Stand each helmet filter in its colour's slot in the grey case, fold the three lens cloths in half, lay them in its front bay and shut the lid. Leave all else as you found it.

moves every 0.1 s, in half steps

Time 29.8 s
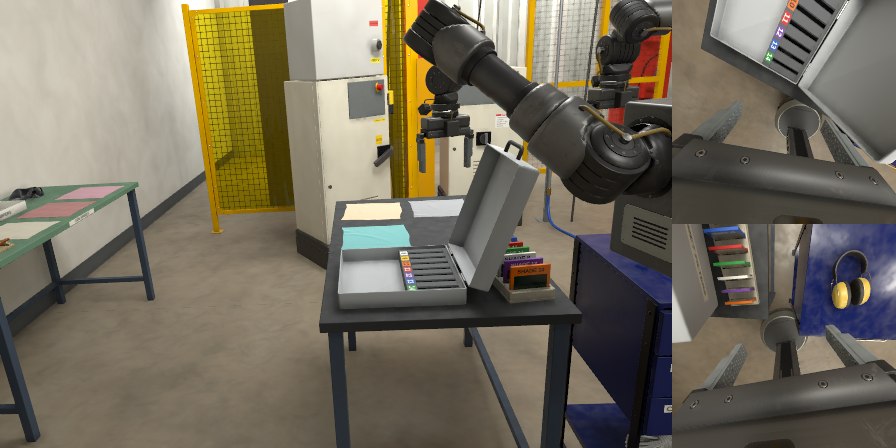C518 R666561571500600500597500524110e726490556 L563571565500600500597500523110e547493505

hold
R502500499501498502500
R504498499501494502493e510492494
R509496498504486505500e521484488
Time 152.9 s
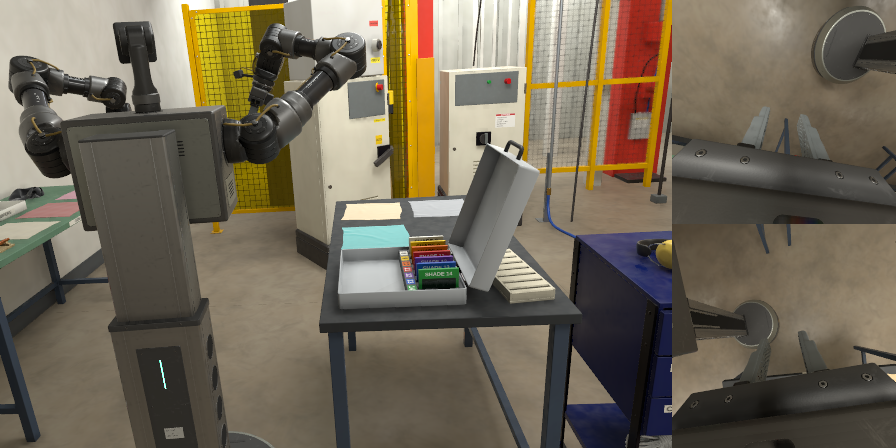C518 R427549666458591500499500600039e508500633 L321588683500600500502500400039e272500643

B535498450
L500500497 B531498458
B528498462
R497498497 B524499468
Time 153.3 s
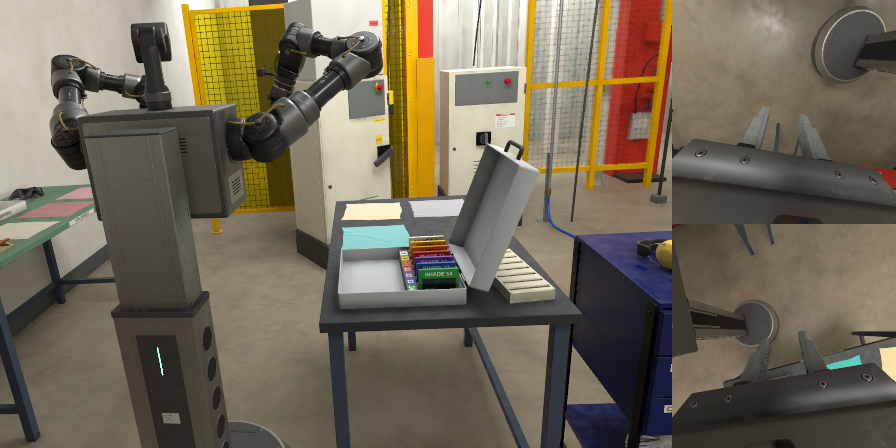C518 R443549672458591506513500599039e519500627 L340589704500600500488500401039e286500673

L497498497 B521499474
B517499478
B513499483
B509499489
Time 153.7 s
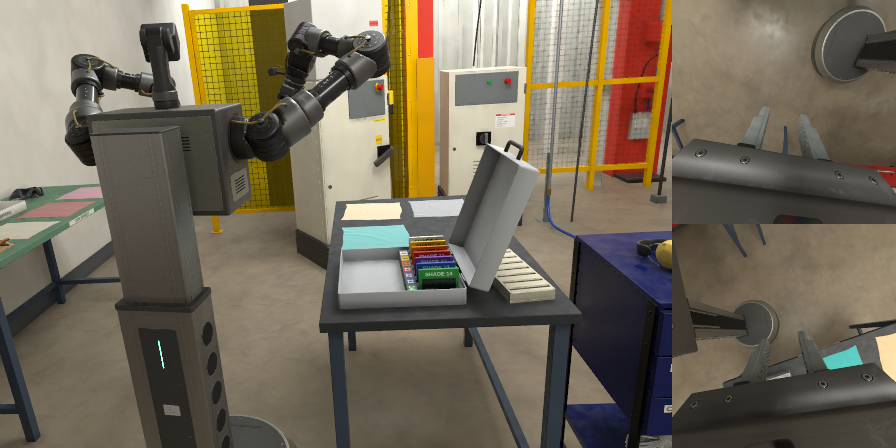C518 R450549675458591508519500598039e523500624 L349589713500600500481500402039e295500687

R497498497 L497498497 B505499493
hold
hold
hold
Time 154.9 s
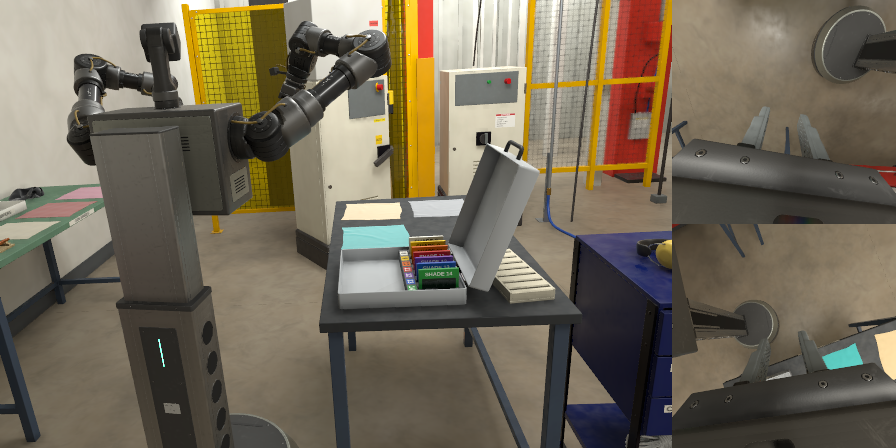C518 R451549675459591509521499598039e524500624 L351588715500600501480501402039e297500691

B521500498
B530500501
B539501502
B547501500
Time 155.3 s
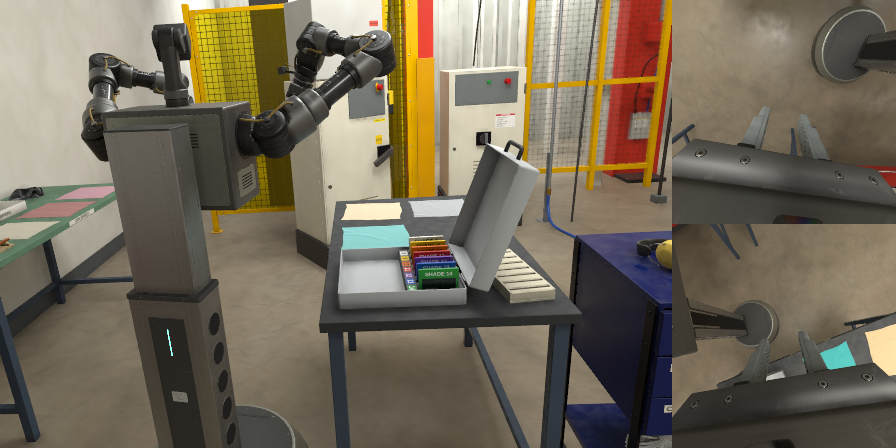C518 R457549687459591510523499597039e528500633 L358588729500600501478501403039e302500705

B552501497
B559501494
B563501492
B567501490
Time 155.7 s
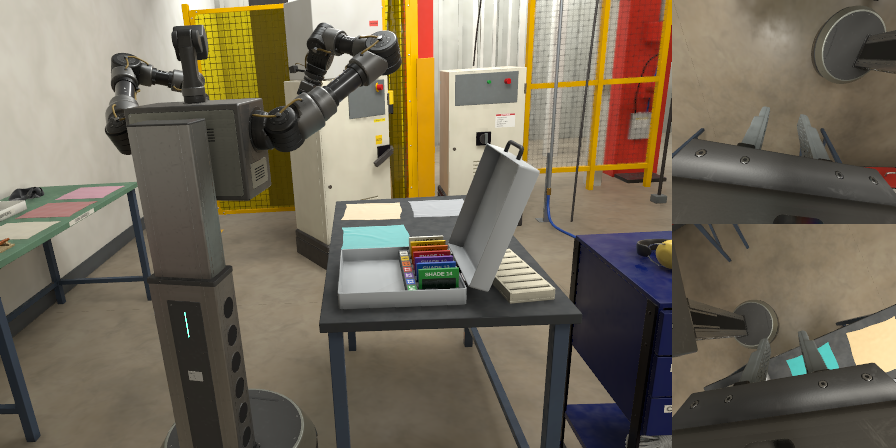C518 R465549710459591511525499597039e535500653 L367588755500600500475500403039e311500730

B570501488
B571501487
B571500486
B569500485
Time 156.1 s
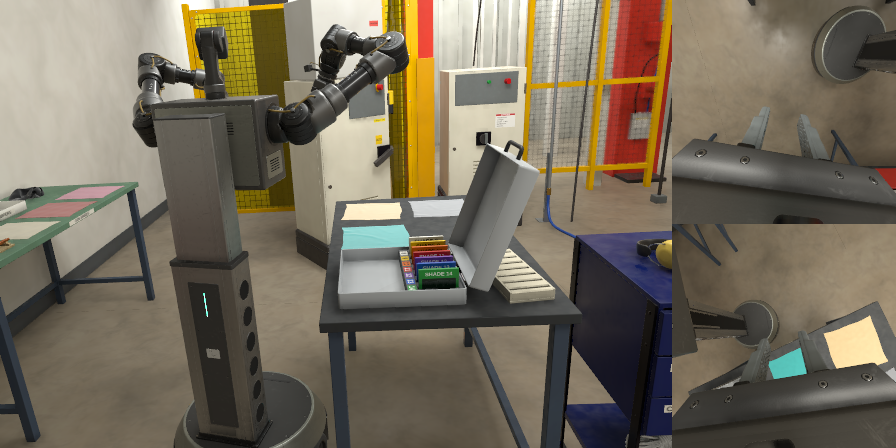C518 R476549737460591512529500596039e544500677 L380589786500600500472500404039e322500762

B566500486
B561500487
B557500487
B551500489
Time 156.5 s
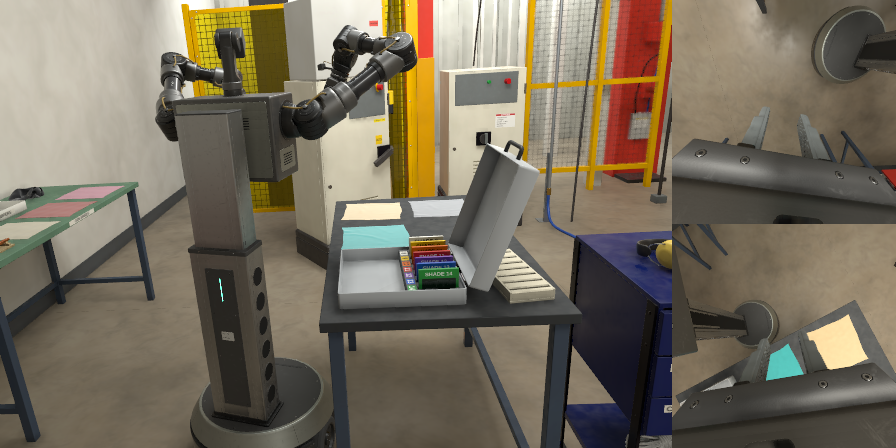C518 R488549759460591514532500595039e553500697 L393588811500600500468500405039e335500790

B544500491
B536500492
B528500494
B518501496
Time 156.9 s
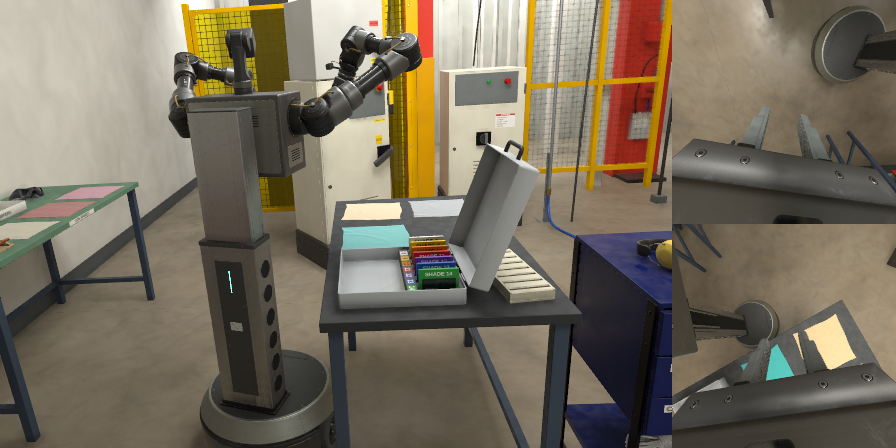C518 R494549772460591514534500594039e559500709 L400589825500600500466500406039e343500807

B508501498
B502501496
B500501492
B500501484
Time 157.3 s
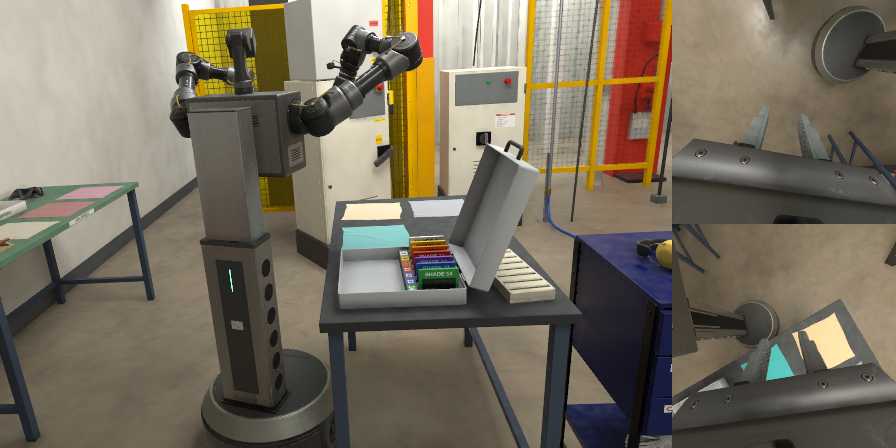C518 R495549771461591515535500594039e560500710 L402588825500600500465500406039e345500810

B499501476
B500501469
R503500497 L504500499 B500501463
B500501455
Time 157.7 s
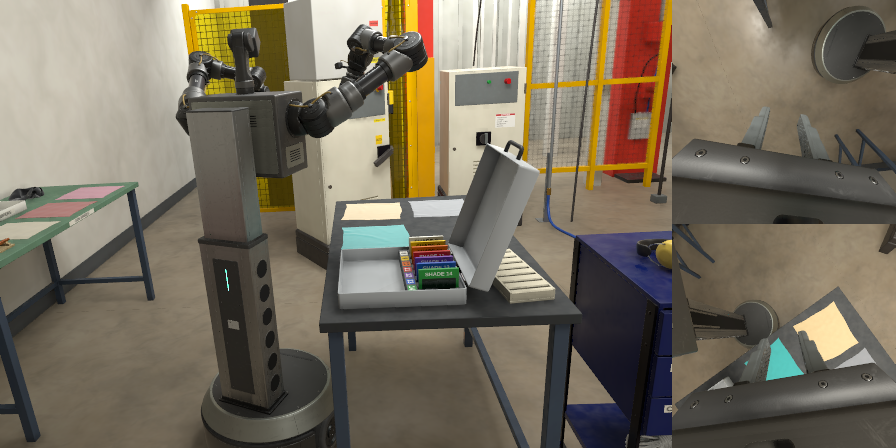C518 R503549762462591519545500589039e561500697 L417589826500600500456500410039e356500816

B500501449
B500501443
B500501437
R502500499 L503500500 B500501432
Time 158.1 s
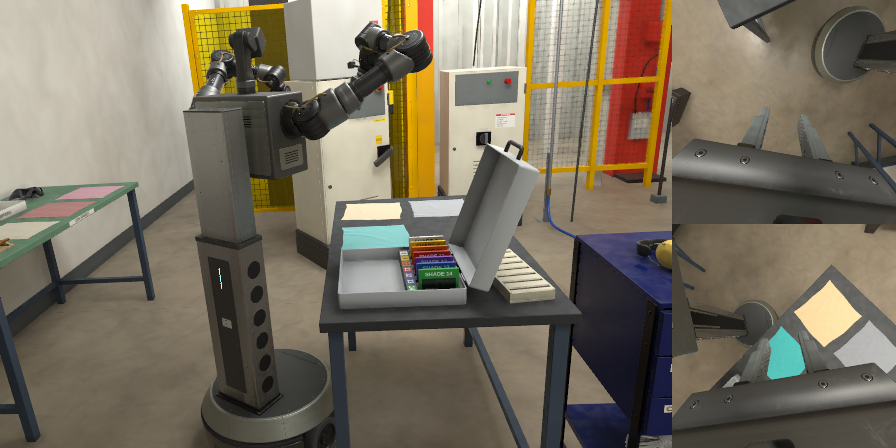C518 R515549745466591526560500580039e560500672 L441588823500600500441500420039e378500824

B500501428
R500500497 B500501425
R500500497 B501501421
L499498498 B501501419
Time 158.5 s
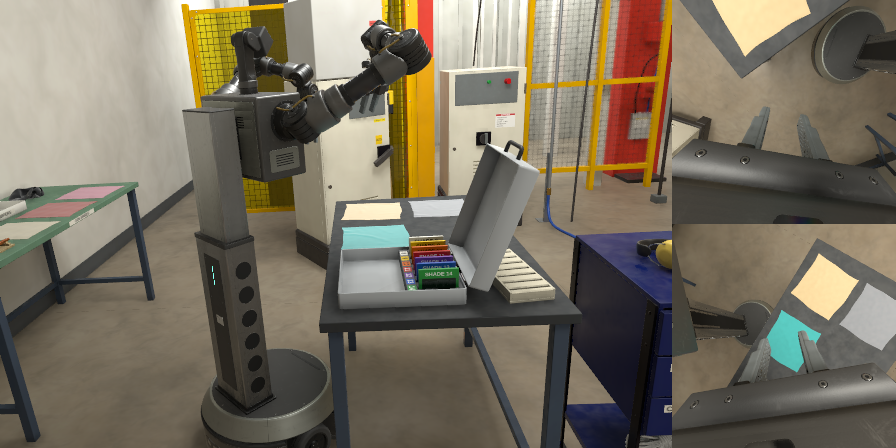C518 R525549720473591533577500564039e552500639 L471588814500600500424500435039e409500828

B501501416
B500501415
B500501415
B501501416
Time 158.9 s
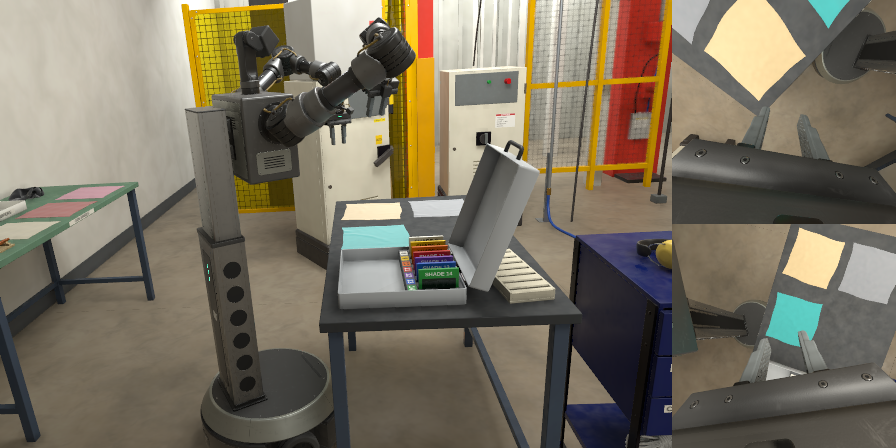C518 R529549691482591538590500543039e535500606 L500588795500600500410500457039e444500825

B501501417
B501501418
B501501421
B501501423
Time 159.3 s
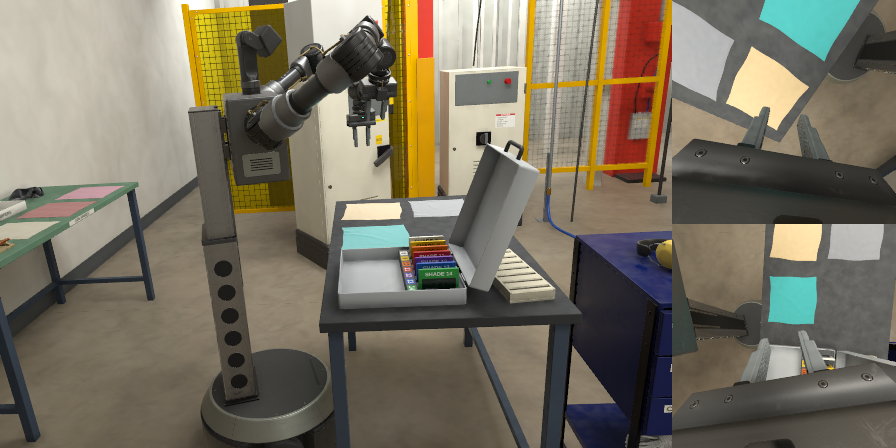C518 R526549664492591542598500520039e511500579 L523588771500600500402500480039e476500813

B501501427
B501501432
B501501436
B501501441
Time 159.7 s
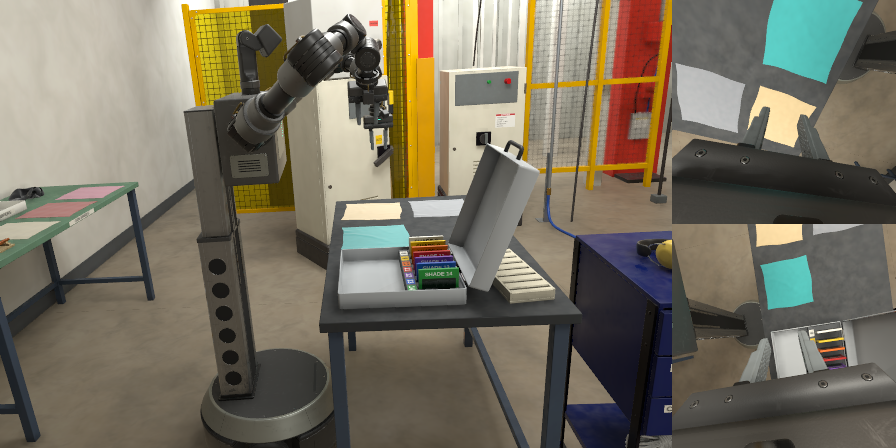C518 R519549641500591542600500500039e486500561 L538588748500600500400500500039e501500798

B501501448
R500500503 B501501454
L500500503 B501501460
B501501467
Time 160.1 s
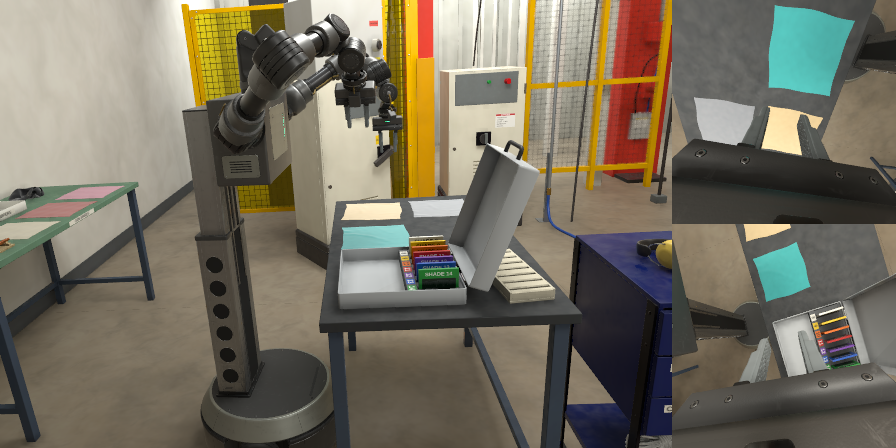C518 R512549628506591542599500487039e468500553 L544588731500600500401500513039e515500784

B500501475
L500500503 B500501482
R500498503 L498500504 B501501490
hold
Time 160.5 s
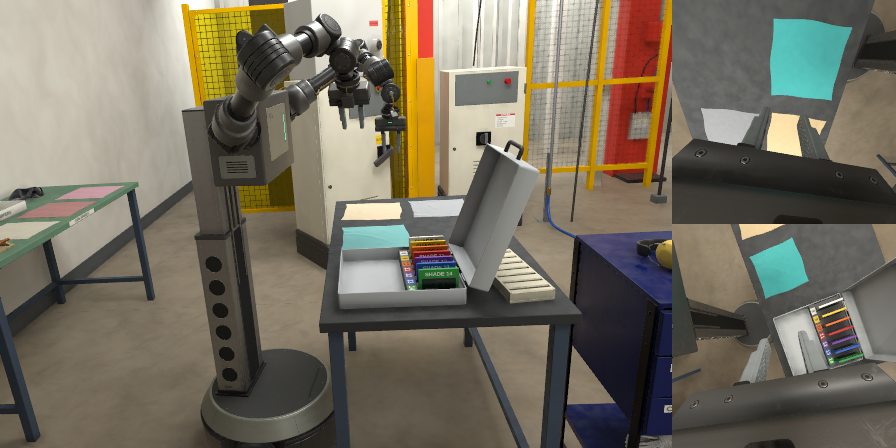C518 R509549624508591542598500482039e460500550 L546588725500600500402500517039e521500779

R503500503
hold
hold
hold
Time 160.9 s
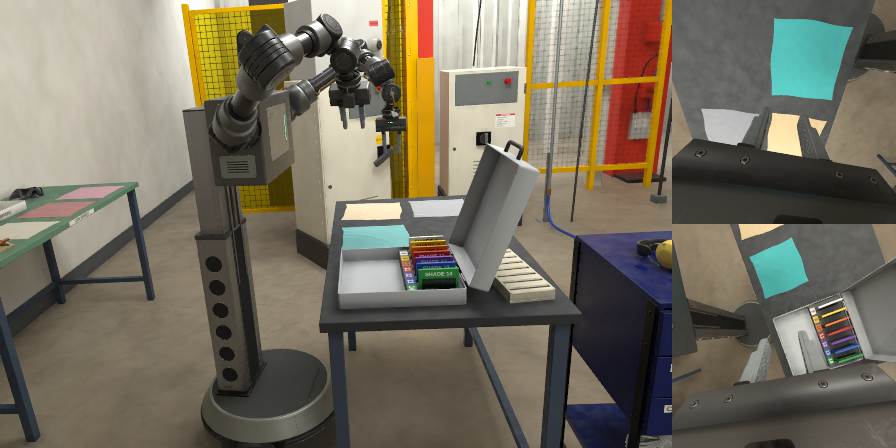C518 R509549624508591542598500482039e460500550 L546588725500600500402500517039e521500779

R501510507 L496506501 B500500500
R504524517497498500500 L495514504
R509544532493498501500 L491526508500498500500
R513562544491498502503 L488534510500496500503
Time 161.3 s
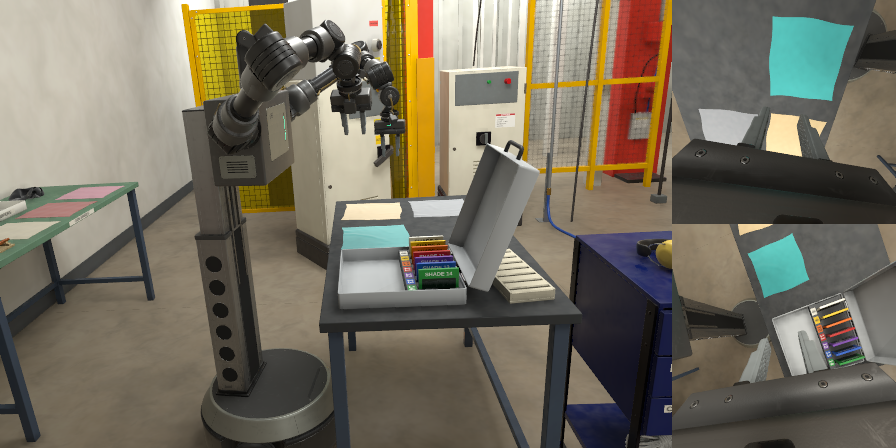C518 R510555628507592539599499483039e464500551 L545592726501600500401500517039e522502780

R514574554490496501500 L485542513500496500500
R514580556490496501500 L483546514500496500500
R512584558488496502500e572510554 L482548513500496500500
R514584559488496502504 L482548513500496500500
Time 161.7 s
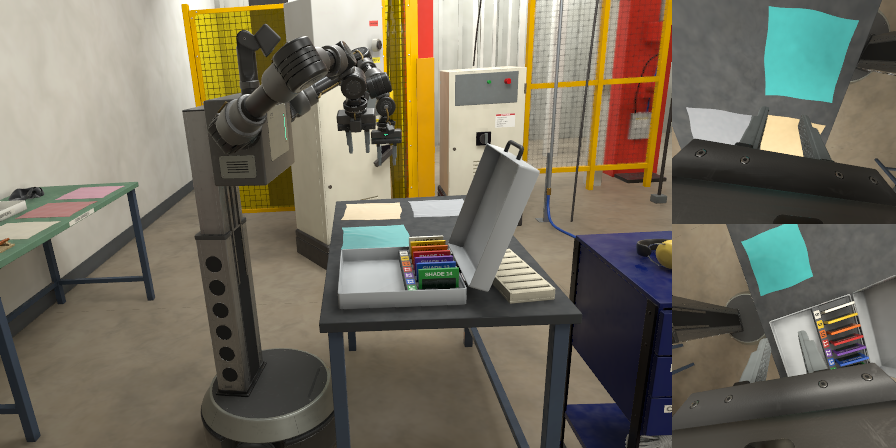C518 R513570638505594533599500485039e478503560 L542600728501600500401501514042e523507782

R515582558487496500500 L480548514500496500500
R515582558489496499500 L480548514498496501503
R515582558490496501500 L482546513498496501500
R514584556490496501500 L482546513500496500500e506524508
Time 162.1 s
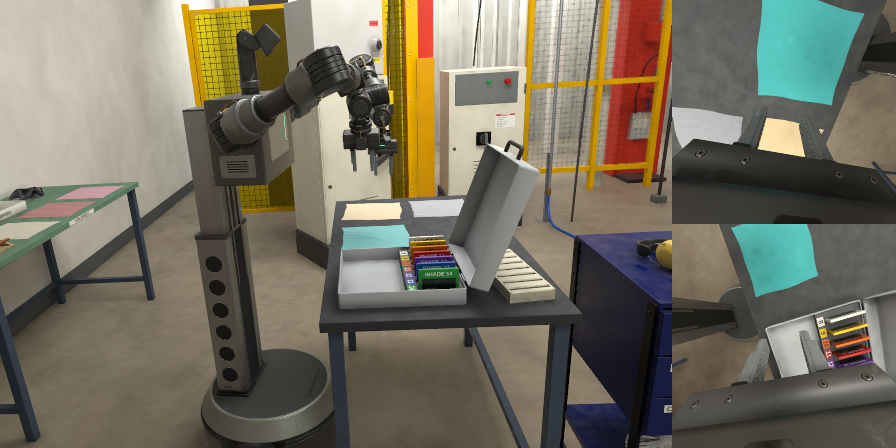C518 R516589652503597524599500489043e493508575 L538611731500600500401500511045e525514785

R514584556490496501500 L482546513500496500500
R514582556489496499503e557536588 L481548511500496500500
R514582556487498500500e551536591 L482546513500496500500
R514582559487498500504e546542595 L482546513500496500500
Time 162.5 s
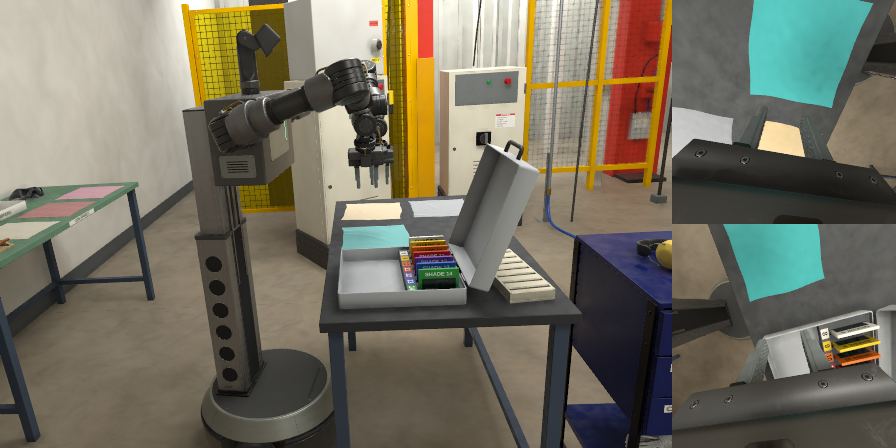C518 R519606663502599516600499491047e505516592 L534621734500600500400500508045e527519786

R514582559490496501500e541552594 L482548513500496500503
R515582558490496501500e534552592 L482548513500496500500
R515582555490496501500 L482546513500496500500e504546515
R514582556489496499500 L482546513500496500500e504554517
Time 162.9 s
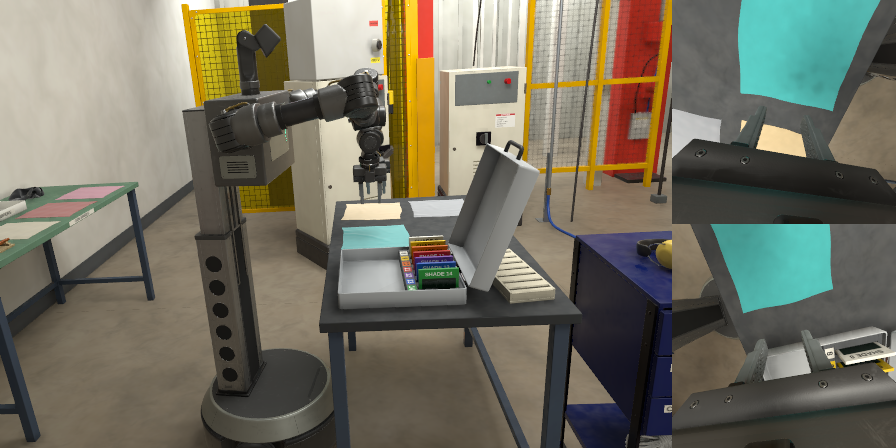C518 R522623675500600509600500494047e512526612 L530630736500600500400500505048e528527787

R515582558489496499500 L480548514500496500500e503556516
R514582556489496499503 L482548513e502546512
R512580548490496501500 L483552511500498500500e502542509
R510578536493498501500 L488554508500498500500e504540499
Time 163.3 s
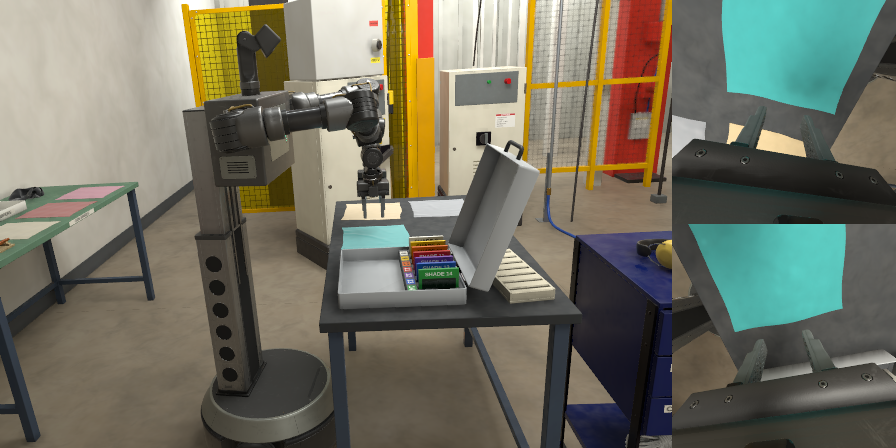C518 R525639686500600501600500497050e514538631 L527641739500600500400500503048e529537790

R507574520 L493560504
R502572509499500498500 L496566501
R501570502 L499568498e500568503
R501568502e495566504 L499566498e497570503
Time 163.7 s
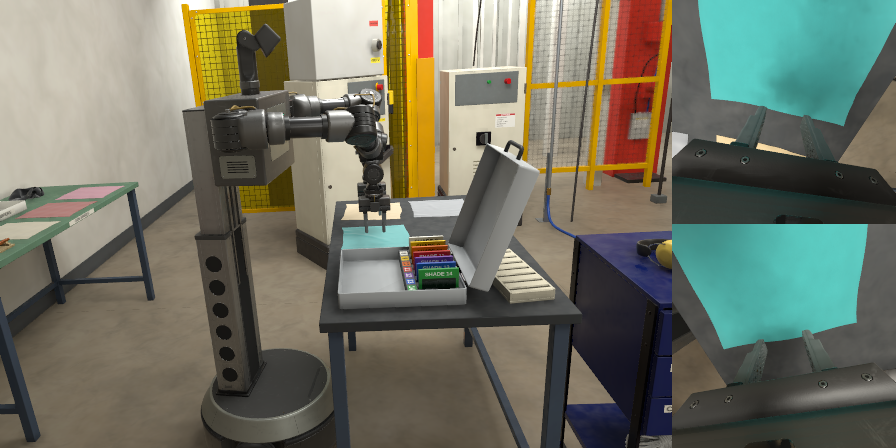C518 R525654688500600500600500497050e513550638 L527654739500600500400500503048e530548789

R500560500e495564497 L498560501
R499548498e495556497 L498548501
R499536498e495542497 L500534500
R499524498e496532498 L499524498
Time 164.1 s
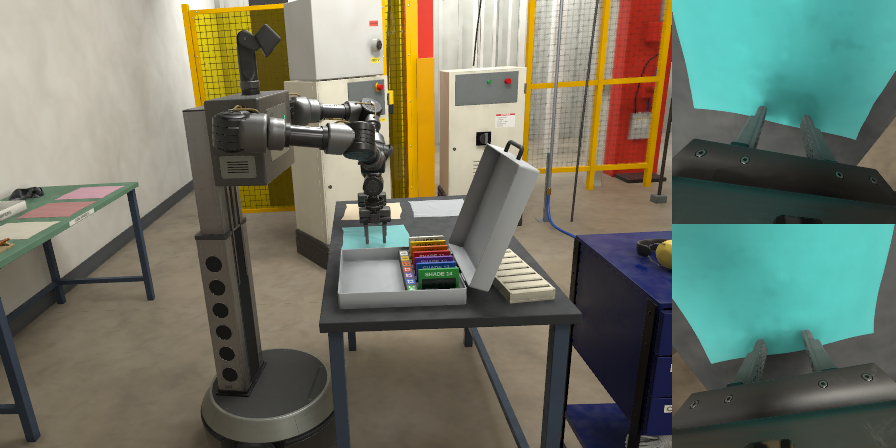C518 R525663688500600500600500497050e512561637 L527663739500600500400500503048e529557789

R500518500 L499518498
R500514500 L500514500
R498510501 L500510500
R500506500e497514497 L500506500
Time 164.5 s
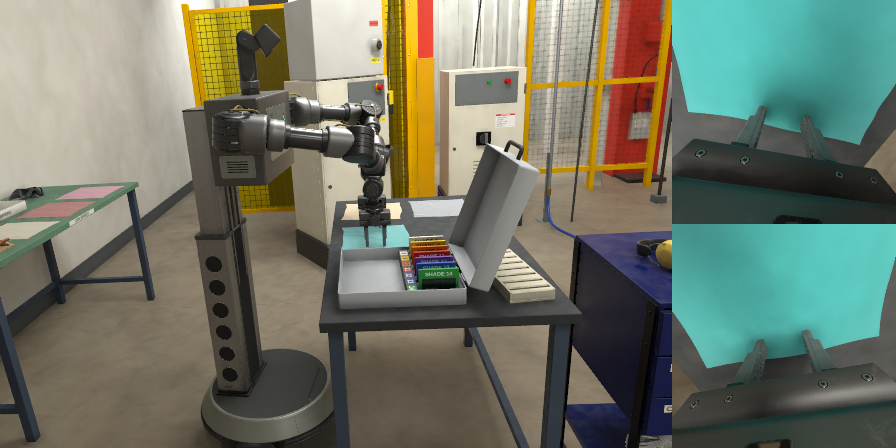C518 R525665688500600500600500497050e512564638 L526665739500600500400500503048e529559788

R500506500500500500497
hold
L500506500
hold
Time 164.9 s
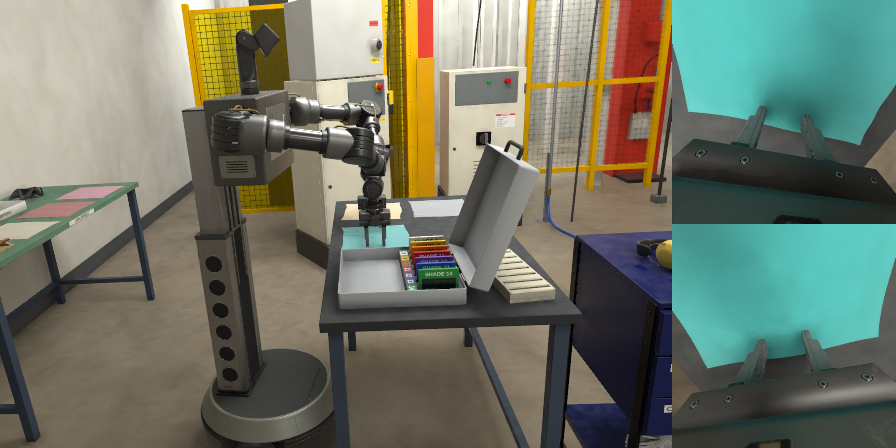C518 R525665688500600500600500497048e511565637 L526665739500600500400500503048e529559788

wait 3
R500504500500500500497 L500504500500498500496
R500504500500500500490 L500504500500498500490
R502504499500500500490 L500504500498500501490
hold
hold
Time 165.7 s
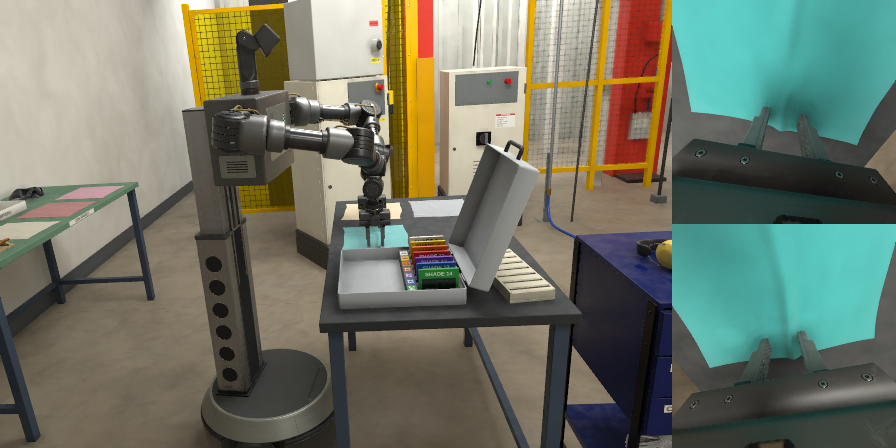C518 R525665688500600500600500497038e512565637 L526665739500600500400500503039e529559789

hold
R502504499500500500496 L500504500500500500496
hold
hold
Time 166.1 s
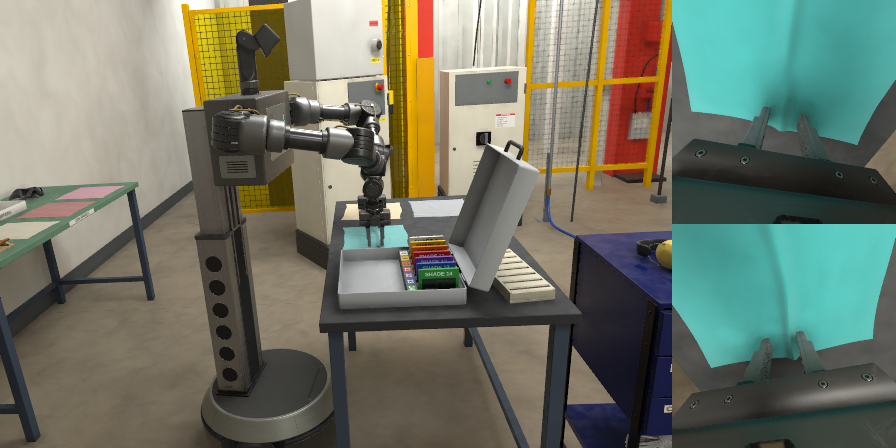C518 R525665688500600500600500497035e511565637 L526665739500600500400500503036e529559789

hold
hold
hold
R502504499500500500494 L500504500500500500494
hold
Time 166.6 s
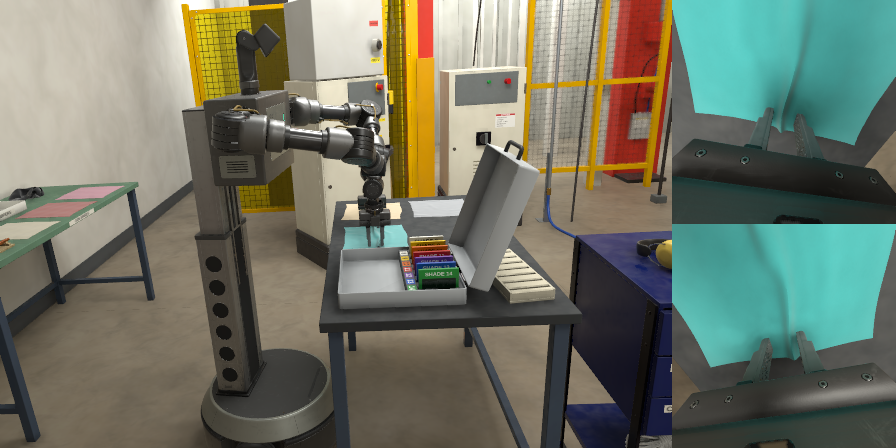C518 R525665688500600500600500497034e511565637 L526665739500600500400501503030e529559789

hold
hold
R500504500500500500495 L500504500501500502494
hold
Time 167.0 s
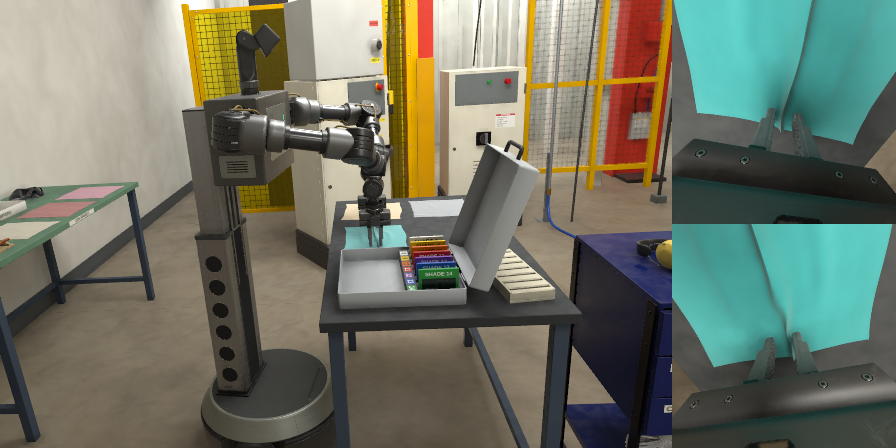C518 R525665688500600500600500497025e511565637 L526665739500600500400500503024e529559788

hold
hold
R500504500500500500494 L500504500498500501495
hold
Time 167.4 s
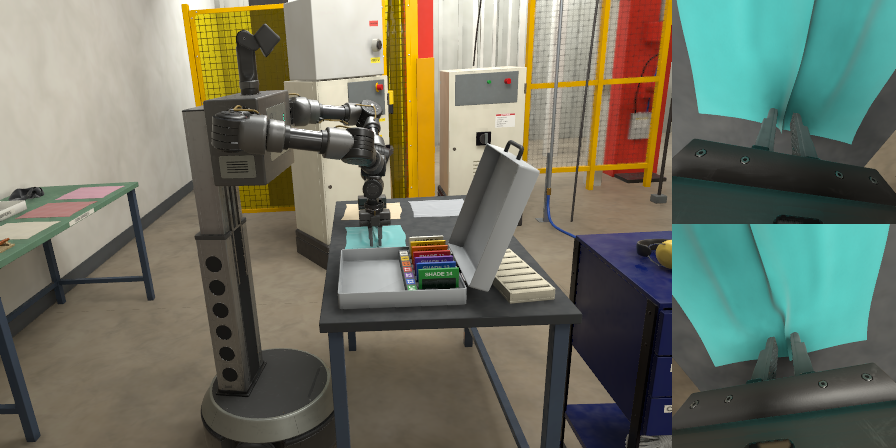C518 R525665688500600500600500497019e511565637 L527665739500600500400500503019e529559788

L498504501
L498504501500500500500
R502504499500500500495 L498504501500500500495
hold
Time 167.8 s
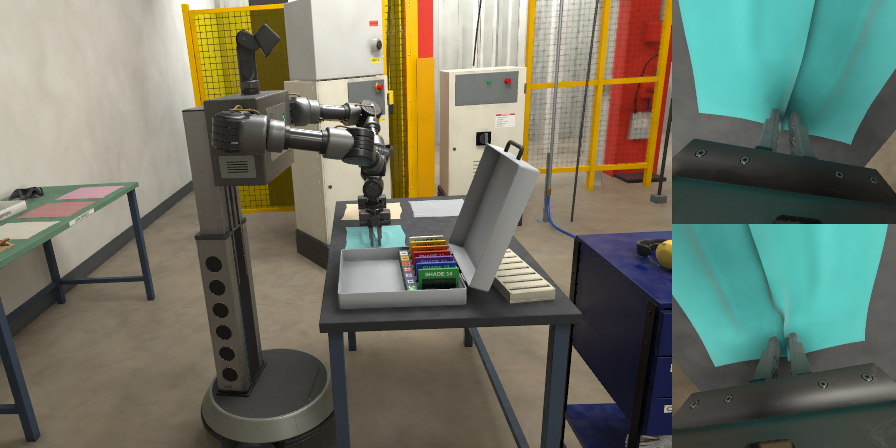C518 R525665688500600500600500497015e511565637 L527665739500600500400500503015e529559789

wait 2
R500504497500500500495 L498504501500500500495
hold
R499504498
hold
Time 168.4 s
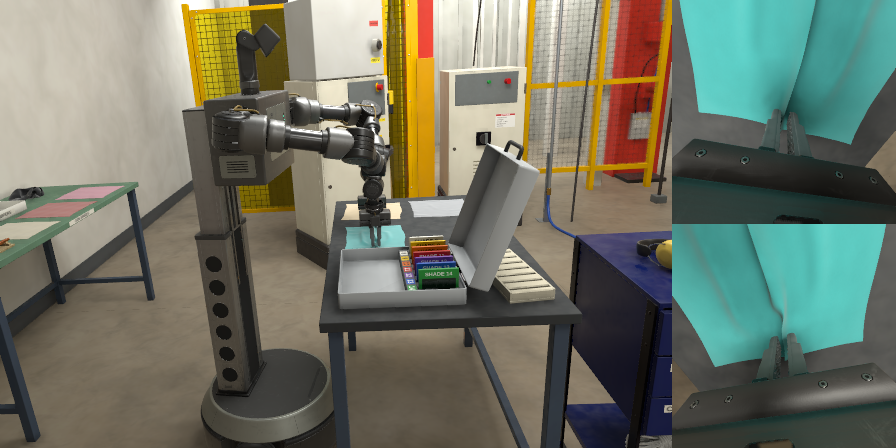C518 R525665688500600500600500497011e512565637 L526665739500600500400500503010e529559789

R499504498500500500495 L500504500501500502495
R499504498500500500495 L500504500501500502495
hold
hold
hold
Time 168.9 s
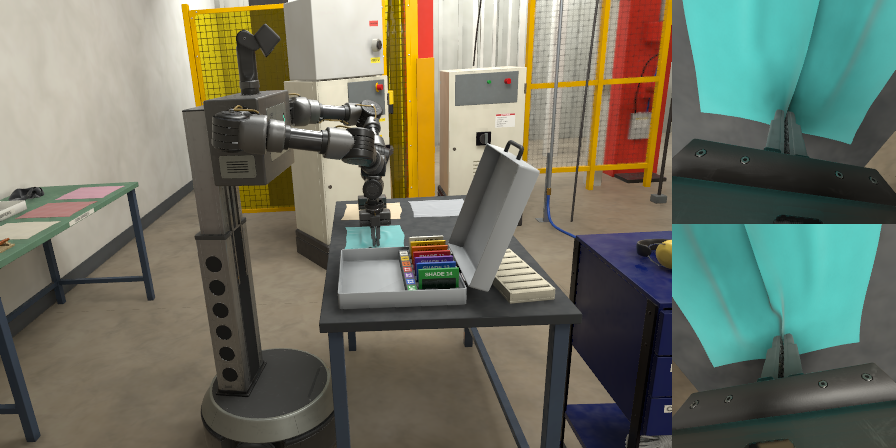C518 R525665688501600500600499497003e512565637 L527665739500600500400500503002e529559788

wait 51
R499500498 L498500501
R499496498 L498496501
R499488498498500501495 L498488501
R499480498 L499480498
R499472498500500500500 L499472498
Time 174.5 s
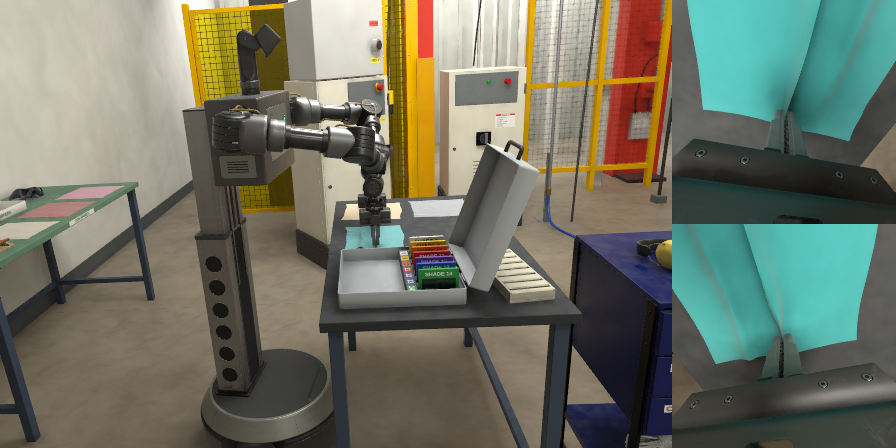C518 R525663688500600500600500497002e512564637 L526663739500600500400500503002e529558789

R500468500 L500468500
R500462500 L500462500
R500458500 L500458500
R498456501 L498456501
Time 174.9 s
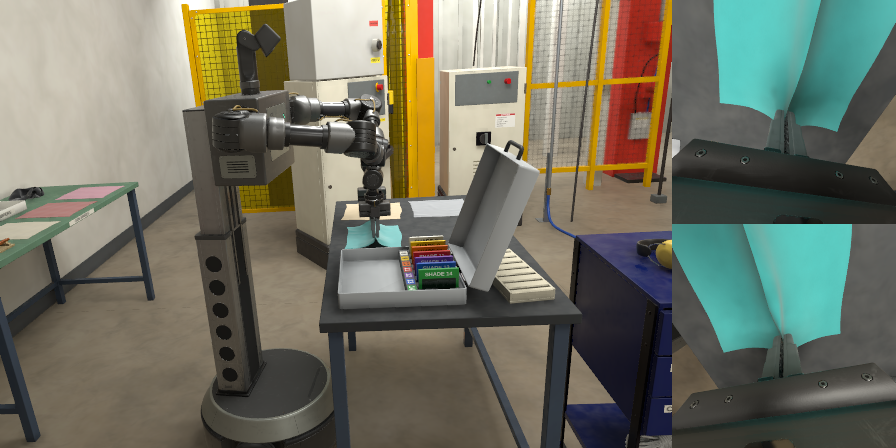C518 R525656688500600500600500497002e513559635 L526656739500600500400500503002e529553790

R499456498 L500456500
R500454500 L500456500
R500454500e503482495 L499454498e498462504
R500454500e503466495 L500454500500500500500e500460503
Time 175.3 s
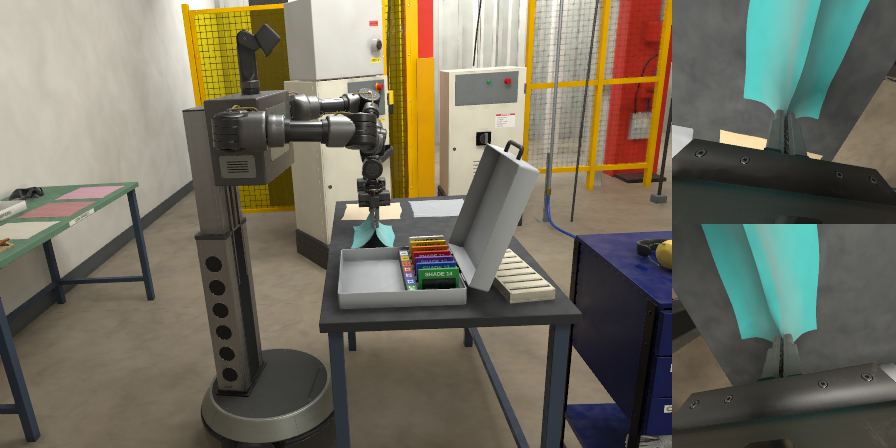C518 R525647688500600500600500497002e514554634 L526647739500600500400500503002e529546791

R499456498e503460497 L500456500
R499456498e503448500 L500456500
R500454500e502444499 L500454500
R500456500e500450497 L500454500
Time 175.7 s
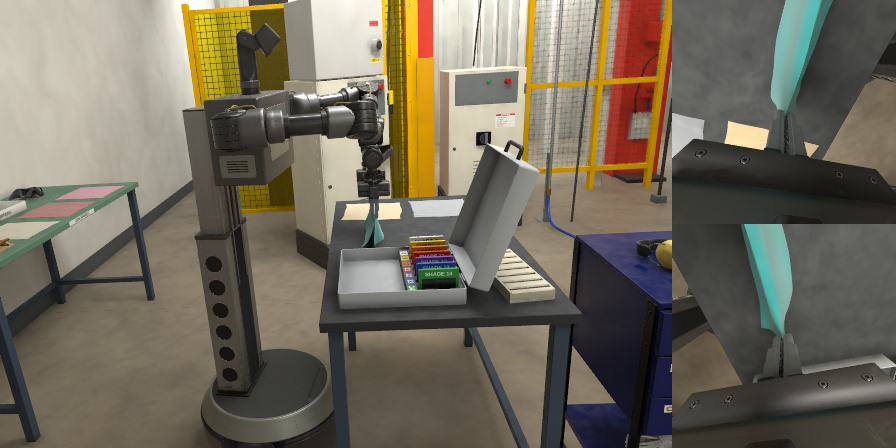C518 R525638688501600500600499497002e514544633 L527638739500600500400500502002e528539792

R498454501 L499456498
R499454498 L499456498
R500456500 L500456500
R500460500e496462498 L500458500
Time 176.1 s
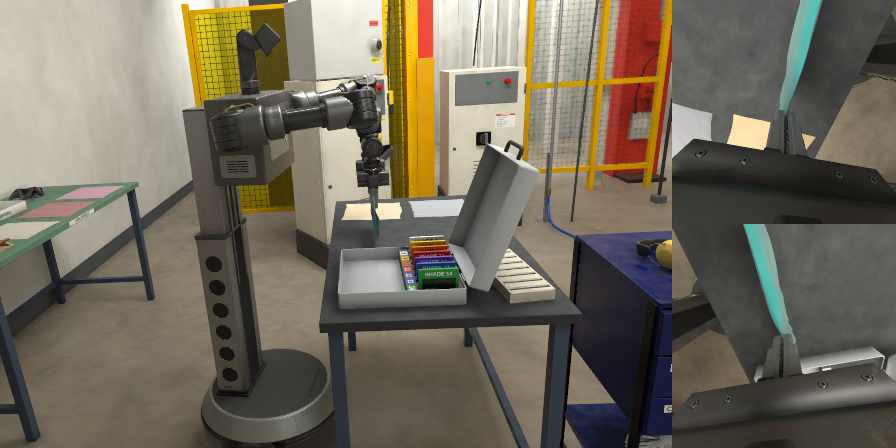C518 R525628688500600500600500497002e514537633 L526628739500600500400500503002e526532793

R500462500e493450501 L500462500
R500470500e494462502 L500472500
R500480500e496476501 L500480500
hold
